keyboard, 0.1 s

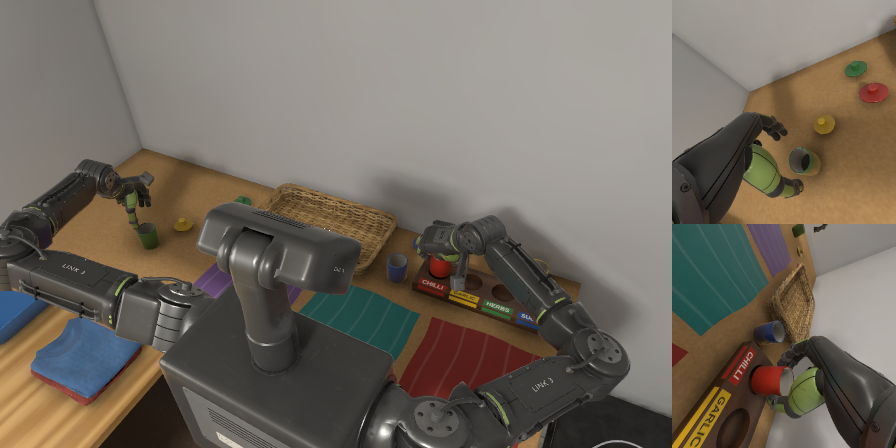R 199 885 872, 24 88 42, -87 0 49, 43, tips 16 16 124, 24 73 125, 7 74 125, -10 43 56, -22 42 51. L -539 859 1038, 0 100 0, 2 0 -100, 72, tips 15 -3 124, 24 -90 126, 6 -90 125, -10 -40 66, -21 -39 60. Base. Camera 971, -3 66 75, 100 5 0

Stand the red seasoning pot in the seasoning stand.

R> f2 x15
